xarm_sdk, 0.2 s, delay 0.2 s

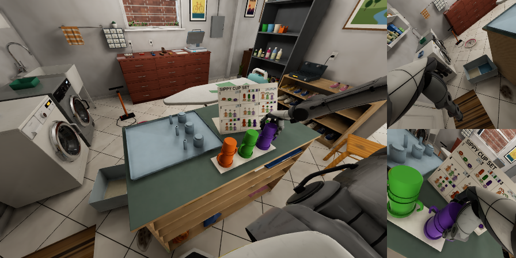R 415 -642 123, 1 -1 -100, 100 1 1, 52, tips 12 10 134, 27 79 135, 6 78 134, -11 47 60. L 425 525 249, 0 0 -100, -100 0 0, 104, tips 9 10 133, 25 -112 135, 6 -113 135, -11 -113 131. Base. Head -27 40. Camera 127 -37 579, 68 -35 -64, -45 -89 0
right.set_servo_cartesian([415.0, -641.6, 122.6, 179.5, 0.8, 90.8])
right.set_gripper_position(425)
right.move_thumb(12.0, 10.3, 133.7)
right.move_index(26.6, 79.0, 134.9)
right.move_middle(6.3, 77.6, 134.0)
right.move_ring(-10.9, 46.6, 59.8)
left.set_servo_cartesian([424.6, 524.7, 249.4, 179.9, 0.0, -89.9])
left.set_gripper_position(850)
left.move_thumb(8.8, 9.9, 133.1)
left.move_index(24.9, -112.5, 134.8)
left.move_middle(6.5, -112.6, 135.3)
left.move_ring(-11.4, -113.3, 131.3)
base.move(0.0, 0.0, 0.0)
head.move(-27.0, 40.1)

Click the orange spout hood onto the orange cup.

right.set_servo_cartesian([412.7, -640.9, 120.2, 180.1, 0.0, 99.3])
right.set_gripper_position(302)
right.move_thumb(16.8, 60.3, 120.0)
right.move_index(22.7, 56.0, 129.0)
right.move_middle(5.8, 56.4, 126.5)
right.move_ring(-10.9, 46.4, 60.7)
left.set_servo_cartesian([424.8, 523.5, 250.2, 179.9, 0.0, -89.9])
base.move(0.0, -0.2, 0.0)
